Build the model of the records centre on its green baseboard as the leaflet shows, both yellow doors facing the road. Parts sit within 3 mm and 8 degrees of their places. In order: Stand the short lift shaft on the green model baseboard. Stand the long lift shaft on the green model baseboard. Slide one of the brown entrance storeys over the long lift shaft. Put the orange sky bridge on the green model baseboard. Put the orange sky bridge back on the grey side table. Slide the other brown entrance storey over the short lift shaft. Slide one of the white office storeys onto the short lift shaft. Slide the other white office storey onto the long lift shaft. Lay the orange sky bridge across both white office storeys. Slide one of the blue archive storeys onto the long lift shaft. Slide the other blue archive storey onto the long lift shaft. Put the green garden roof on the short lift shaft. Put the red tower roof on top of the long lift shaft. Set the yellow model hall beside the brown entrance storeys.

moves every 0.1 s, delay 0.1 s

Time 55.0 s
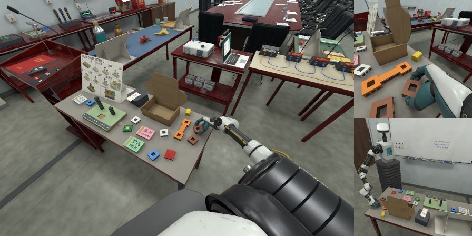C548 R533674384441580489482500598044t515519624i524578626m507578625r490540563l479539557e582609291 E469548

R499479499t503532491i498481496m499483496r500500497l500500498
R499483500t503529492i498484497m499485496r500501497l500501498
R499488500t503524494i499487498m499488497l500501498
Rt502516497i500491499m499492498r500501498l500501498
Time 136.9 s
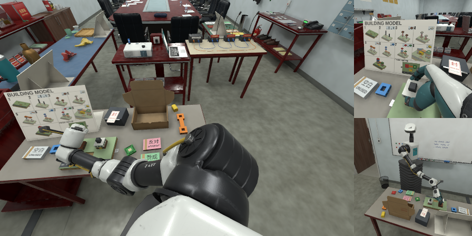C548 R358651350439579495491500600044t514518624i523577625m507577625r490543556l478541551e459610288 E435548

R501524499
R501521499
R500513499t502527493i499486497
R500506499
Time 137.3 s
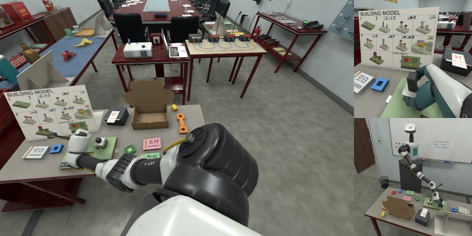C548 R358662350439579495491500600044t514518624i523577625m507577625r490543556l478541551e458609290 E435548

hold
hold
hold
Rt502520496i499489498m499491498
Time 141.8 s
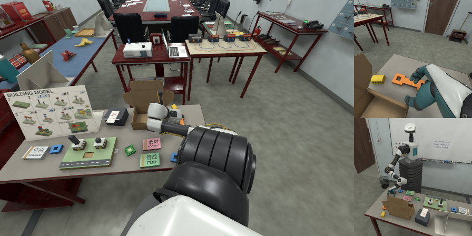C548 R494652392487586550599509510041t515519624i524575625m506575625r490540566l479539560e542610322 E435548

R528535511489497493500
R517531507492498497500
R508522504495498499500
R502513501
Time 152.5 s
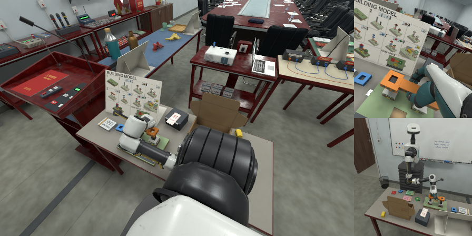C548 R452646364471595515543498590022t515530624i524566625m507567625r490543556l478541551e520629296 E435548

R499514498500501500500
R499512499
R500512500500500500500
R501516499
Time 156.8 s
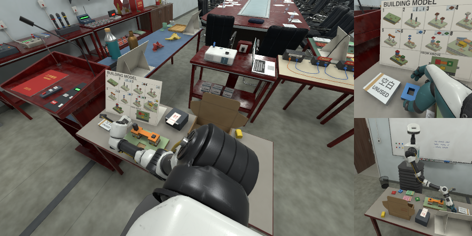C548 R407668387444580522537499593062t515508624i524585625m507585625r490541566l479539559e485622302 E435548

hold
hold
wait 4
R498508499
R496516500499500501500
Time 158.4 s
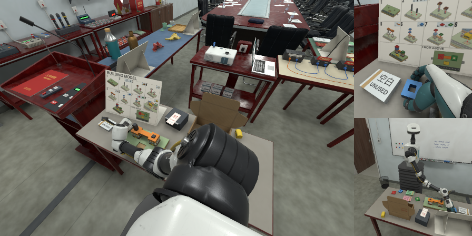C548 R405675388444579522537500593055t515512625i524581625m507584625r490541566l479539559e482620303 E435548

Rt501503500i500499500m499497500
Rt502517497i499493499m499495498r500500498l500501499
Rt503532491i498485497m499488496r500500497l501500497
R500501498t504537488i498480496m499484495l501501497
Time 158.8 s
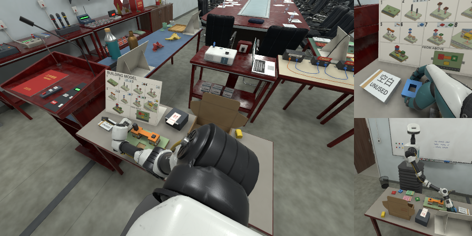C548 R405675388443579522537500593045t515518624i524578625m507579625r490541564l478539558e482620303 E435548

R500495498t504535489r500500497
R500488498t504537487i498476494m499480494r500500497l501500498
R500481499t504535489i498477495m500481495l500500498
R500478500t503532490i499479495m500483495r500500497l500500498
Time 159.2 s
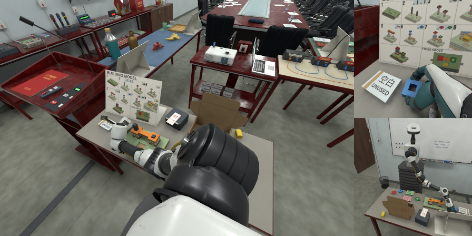C548 R405673388444580522537501593044t515519624i523578625m506578625r490541561l479540556e483621302 E435548

R500482500t503530491i499481496m500486496l500500498
R500489499t502526493i499485497m499488497r500501497l500501498
R500495499t502524495i498487498m499489498l500501498
Rt502522495m499490498
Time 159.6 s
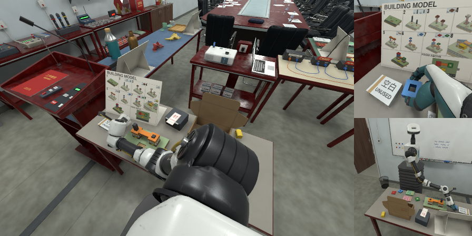C548 R405665388443580522537501593044t514518624i524577625m507578625r490541558l479540552e485622302 E435548

Rt502520496m499491498r499501499l500501499
Ri499488498
R501499499501500499500t503524494i499485497m500489497r500501499
R504492496502500496500t503527493i499484497m500488497r500501499
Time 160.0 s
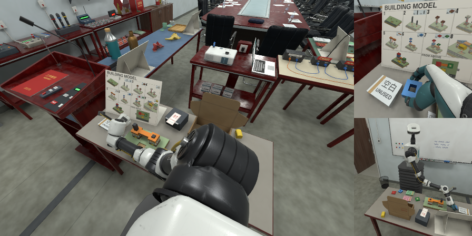C548 R405665388444580522537501593045t514517624i523577625m506577625r490542556l478542551e485622302 E435548

R508484493502501494500t503529493i499483497m500487497
R515472489504501492500t503530492
R522463485505501491500
R527461483504502495500t503529493
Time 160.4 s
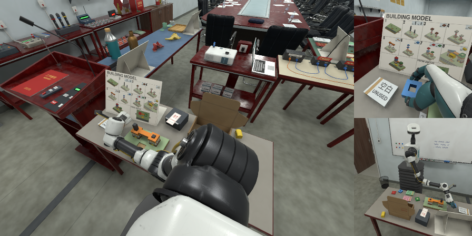C548 R409658386450583525537494593044t514518624i524576625m507577625r490543556l478542551e487623300 E435548

R530463482503502499500t503528493i498484497m499488497
R534467480502502502500t503527493i498485497m499489497
R537471478501503505500t503525494
R541478477500504506500i499486497m500490497
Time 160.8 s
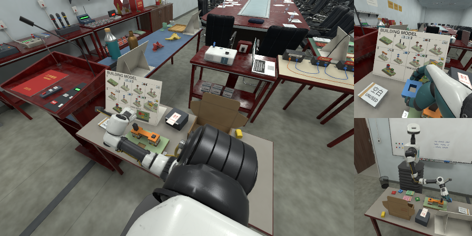C548 R424640377453583531540489591044t514517624i523576625m506577625r490543556l478542551e498628296 E435548

R544485477499504505500
R545492478498503504500
R543497480497502503500
R533501485497501502500
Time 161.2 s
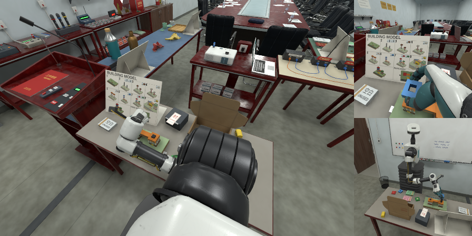C548 R442634368449580532546494589044t514517624i524576625m507577625r490543556l478542551e517630293 E435548

R523503489497500501500
R510505495497499501500
R501506500497499502500
R496504502498499502500
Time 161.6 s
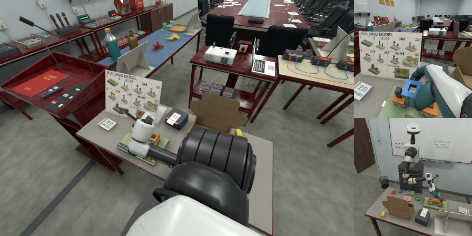C548 R450636365446580528545499589044t514517624i524576625m507577625r490543556l478542551e531628295 E435548

R497503501
R498501500499500500500
hold
R499500499500500500500
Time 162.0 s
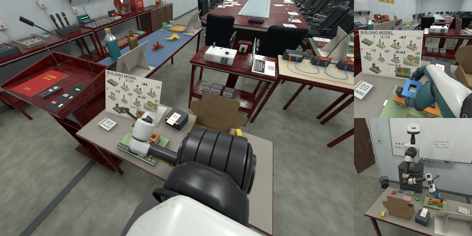C548 R450636365445579526545501589044t514517624i524576625m507577625r490543556l478542551e532627296 E435548

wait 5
R499501499
hold
hold
hold
R491501504
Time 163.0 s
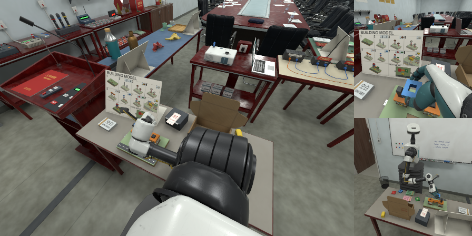C548 R449637365445579526545501589044t514517624i524576625m507577625r490543556l478542551e532627296 E435548

R482501508
R477502510500499500500
R477504510
R482505508
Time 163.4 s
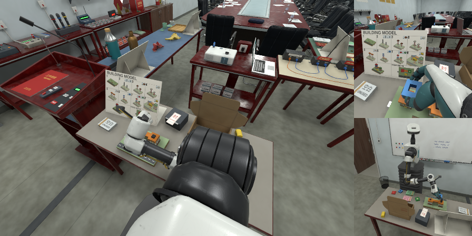C548 R443637368445579526544501590044t514517624i524576625m507577625r490543556l478542551e524629297 E435548

R489506505
R495507502
R498508500
R500508499
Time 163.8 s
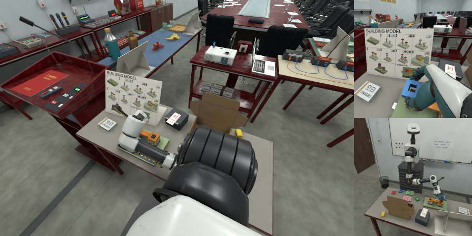C548 R438639371445580526544501590044t514517624i524576625m507577625r490543556l478542551e518629297 E435548

R500510499
R500517499
R500523499
R500525499
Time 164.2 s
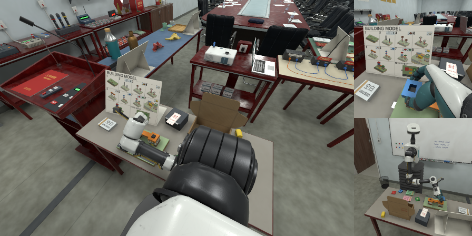C548 R438644371445579526544501590044t514517624i524576625m507577625r490543556l478542551e519630295 E435548

R500522499
R500515499t504525494m499490498
R500507499
R500502499
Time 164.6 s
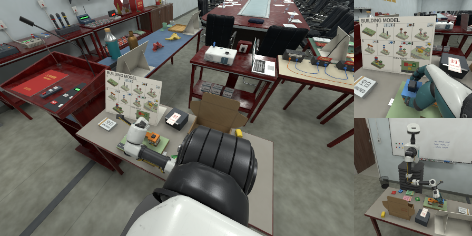C548 R438653371445579526544501590044t515517624i524576625m507577625r490543556l478542551e520630293 E435548

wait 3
R500501499t502520496i499489498m500493498
Rt501507499i499496499m500497499
R500501499501501501500t500499500i500501500m500501500
Rt500497500i500503500m500503500
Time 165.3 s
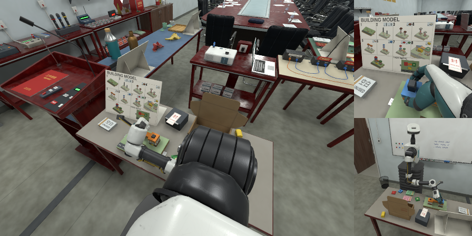C548 R438653371445579526544501590046t516516624i524577625m506577625r490543556l478542551e520630293 E435548

R500501499500500500500t500495500i500505500m500505500
Rt500492500i500508500m500508500r500500503l501498502
Rt500494500i500505500m500504500r500499504l501497503
Rt500498500i500502500r500498507l500498505
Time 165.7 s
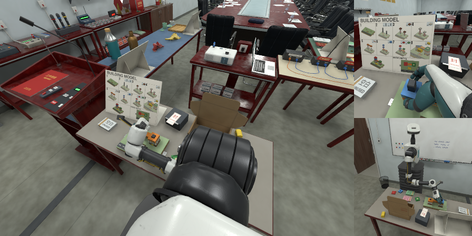C548 R438654371445579527544501590056t515511624i524583625m506583625r490543557l478541552e520630292 E435548

R500498499r500499504
R502492498r500501503l500500503
R506485496t500499500i500501500m500501500r500500502
R512481493502500501500r500500502l501500502
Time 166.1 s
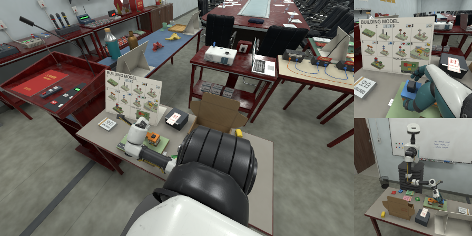C548 R439651371445579527544501590061t515509624i524585625m506585625r490542563l478539557e521630293 E435548

R517481489503501501500
R526487482504501500500r500499501l500500502
R535495476505500500500r500499501l500500501
R542503471505499499500r500499501
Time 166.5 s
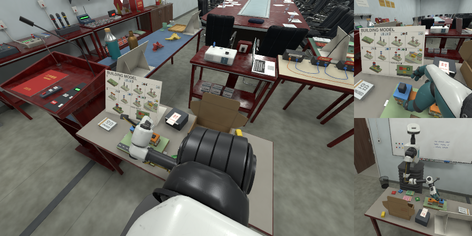C548 R449644365444577531545497589062t515508624i524586625m507585625r490541565l478539559e529629291 E435548

R544509470504498498500
R542513470503496497500
R540516471501494496500
R533519475498492496500
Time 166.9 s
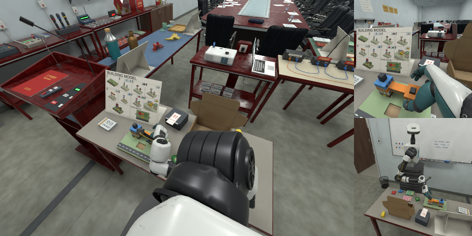C548 R467648353446577532541491591062t515508624i524586625m507585625r490540566l478539559e552623281 E435548

R524521480496491498500
R515518486495492499500
R507511492496495500500
R502505497
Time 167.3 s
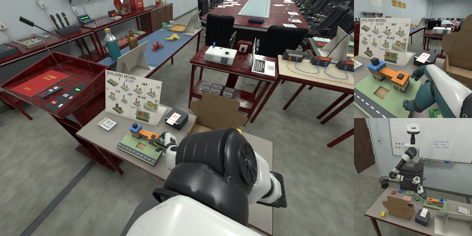C548 R476655346445580523531494595062t515508624i524586625m507585625r490540566l478539559e568612280 E435548

R500503499499499500500
hold
hold
hold
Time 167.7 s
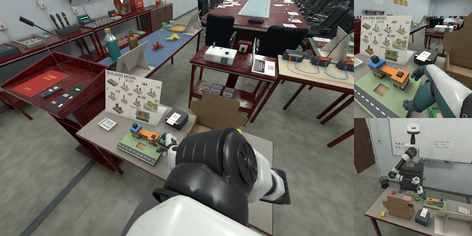C548 R477656345444580520529496596062t515508624i524586625m507585625r490540566l478539559e570610281 E435548

hold
R498500500
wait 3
B498501497
B494504487
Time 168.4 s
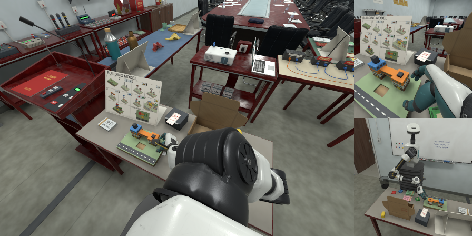C548 R477656345444580520529496596062t515508624i524586625m507585625r490540566l478539559e570610281 E435548

B488508472
R500500498 B481512457
B476516446
B472519437
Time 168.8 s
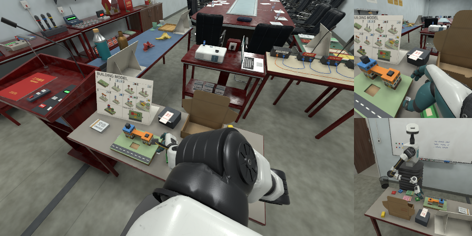C548 R477656344444581520529496596062t515508624i524586625m507585625r490540566l478539559e570610280 E436548

B469521431
B468522428
B468523426
B470521430
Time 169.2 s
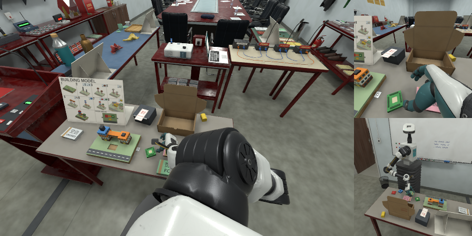C548 R477656345444580520529496596062t515508624i524586625m507585625r490540566l478539559e570610281 E435548

B473519437
B476516446
B481512458
B488508472
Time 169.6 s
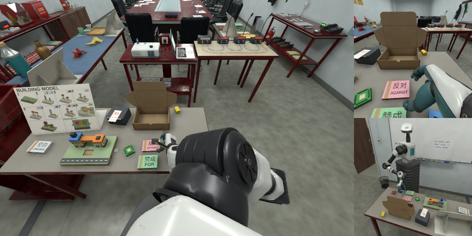C548 R476656345444580520529496596062t515508624i524586625m507585625r490540566l478539559e570610282 E435548

B494504486
hold
hold
hold
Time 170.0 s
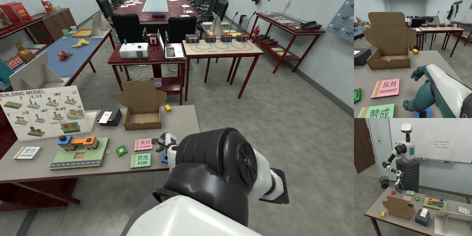C548 R476656345444580520529496596062t515508624i524586625m507585625r490540566l478539559e569610282 E435548

hold
hold
hold
hold
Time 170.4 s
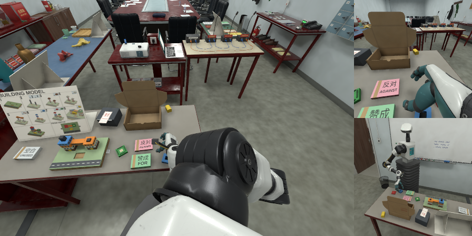C548 R477656345444580520529496596062t515508624i524586625m507585625r490540566l478539559e570610281 E435548

R506506493500499500500
R514511485499498499500
R522517478498496499500
R525521475498495499500
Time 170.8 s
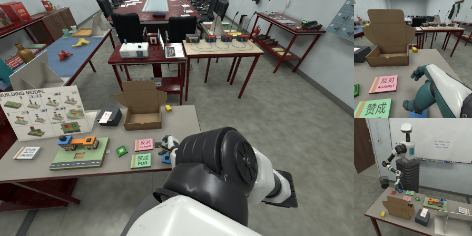C548 R481659341444581518527497596062t515508624i524586625m507585625r490540566l478539559e573608279 E435548

R520523479498496499500
R511521486498497500500
R503514494498498500500
R500507498
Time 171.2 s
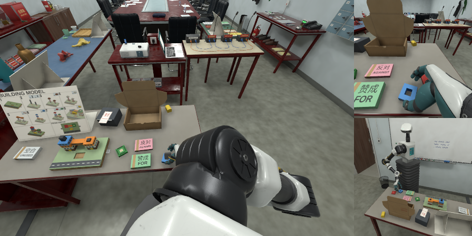C548 R488668333444582513521499598062t515508624i524586625m507585625r490540566l478539559e578602273 E435548

R499503500
hold
hold
hold
R495508500500499500500
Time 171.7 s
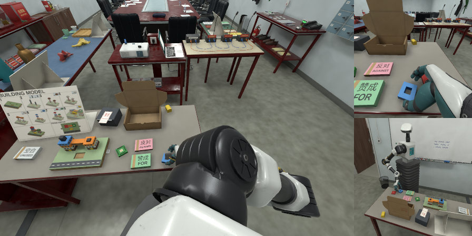C548 R488669333444582512521500598062t515508624i524586625m507585625r490540566l478539559e578602273 E435548

R492516501
R494517501
R497514500
R498508500
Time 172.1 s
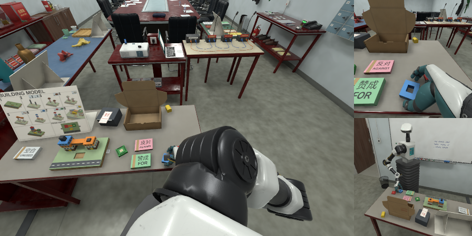C548 R487673334444582512520500598062t515508624i524586625m507585625r490540566l478539559e575606271 E435548

hold
hold
Rt500506500i500494500m499494501
Rt500512500i500488500m499488501
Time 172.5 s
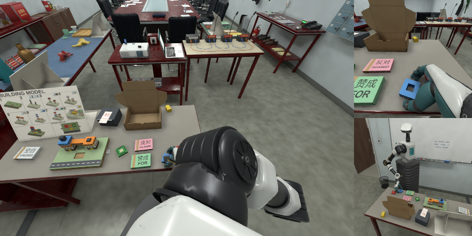C548 R486675334444582512520500598062t515508624i524586625m507585625r490540566l478539559e574607271 E435548

Rt500512500i500488500
R499503499t500504500i500498500m499497500
Rt501517497i499493499m499494498r500500498l500501498
Rt503532491i498485497m499487496r500500497l501500497
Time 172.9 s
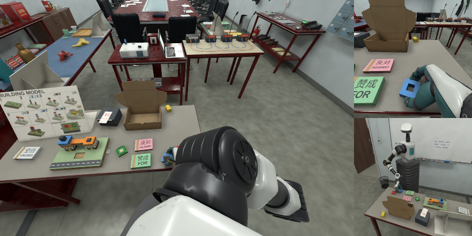C548 R486675334444582512520499598047t515516625i524578626m507579625r490540566l478539559e574607271 E435548

R500502500t503537488i498481496m499483495r500500497l501501497
R500495500t503535489i498480496m499483495r500500497l501501498
R500488499t504537487i498476494m499479494r500500497l501501498
R499481499t504535489i498477495m499480495r500500497l500500498
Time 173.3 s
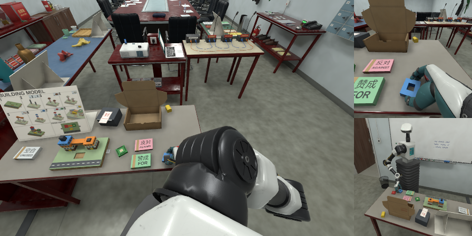C548 R486673334444582512520500598044t515519624i523578625m506578625r490540562l479540556e574606271 E435548

R499479499t503532490i498479495m499483495r500500497l500500498
R498483500t503529492i499483497m500485497l500500498
R498490500t502524494i499486498m500488497r500501497l500501498
R499496500t502517497i500490499m500492499l500501498
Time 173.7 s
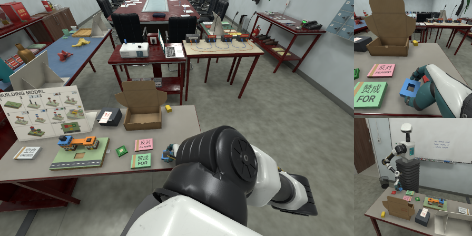C548 R486666334444582511520500598044t515518624i523577625m506577625r490540559l479540553e578603274 E435548

R499499499t501514498i499492499m500493499
Ri499491499r499501499l500501499
Rt501516497i499490498m500493498
R497500500t502524495i499487498m499490497r500502500
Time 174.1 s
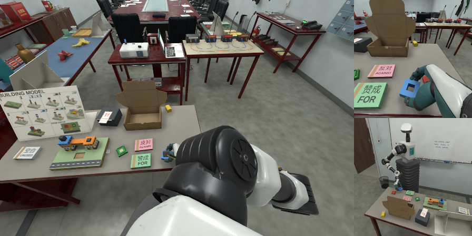C548 R486665334444582512520500598045t515517625i524577626m507577626r490541556l478542551e578602274 E435548

R489498502499500502500t502526494i499486498m499489497r500502500
R479494505498500504500t503528493i499485497m499488497
R466491508497501505500
R457488510496500506500
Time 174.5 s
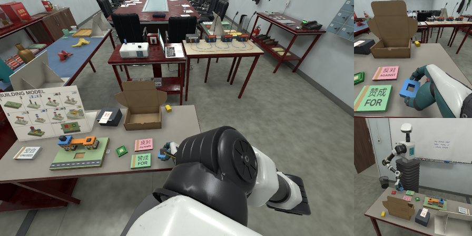C548 R480663335441580510520503598044t515517625i524576626m506577625r490543556l478542551e576605274 E435548

R451486510495499506500t503527493
R451486511495498505500
R450486511495496504500t502526494i498486497m500489497r500500499
R451486511495495503500
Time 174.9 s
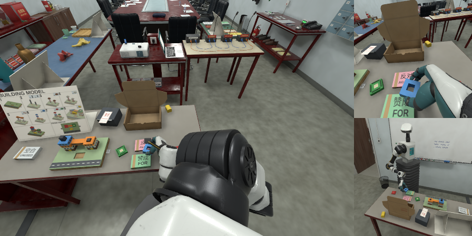C548 R460657340434575503518511598044t515517624i524576626m506577625r490543556l478542551e561618276 E435548

R450485510496494502500
R449485510497494502500t502525494i499487497
R450485510497494501500
R450485509497493501500
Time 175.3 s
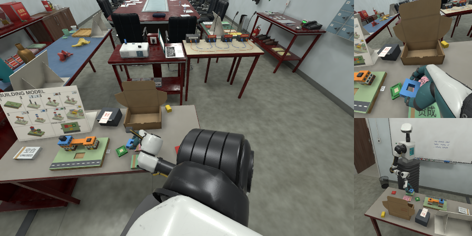C548 R441651343432573494510517598044t515517624i523576625m506577625r490543556l478542551e540628281 E435548

R450485508498493501500
R450486508499495500500t503526494i499486498
R450486507501497500500
R449486506502497499500
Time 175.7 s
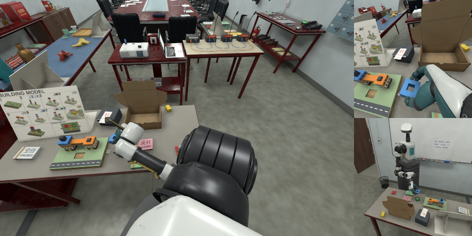C548 R417644347432572485500520598044t515517624i524577625m506577625r490543556l478542551e517632287 E435548

R449486505503498499500
R449487504504499498500
R449489502506500497500
R449490501507500496500t502525494
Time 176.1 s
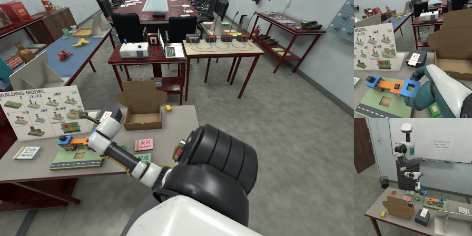C548 R395638350434574487498516599044t515517624i524577625m506577625r490543556l478542551e492629286 E435548

R448492501507499496500
R447495500507498496500
R451498499507498496500
R456501498507498496500t502524494i499487497m500490497
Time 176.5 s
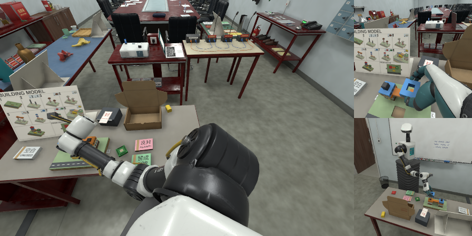C548 R373636350439579493496506600044t515517624i524576625m506577625r490543556l478542551e470619285 E435548

R467502497505498497500
R480503498503498499500
R491502499502499500500t502526494i498486498
R497501499t502527493m499489497
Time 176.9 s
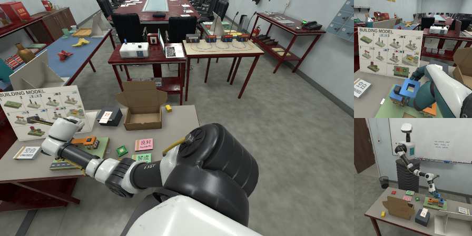C548 R361636350443582496493500600044t515517624i524576625m507577625r490543556l478542551e459610286 E435548

hold
R500501499i499485497
hold
hold
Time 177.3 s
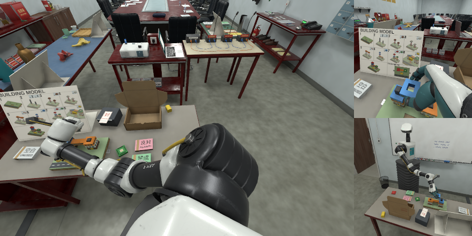C548 R360637350443582496493500600044t515518624i523577626m506577625r490543556l478542551e458610286 E435548

hold
hold
hold
R502500499t502526494i499486497
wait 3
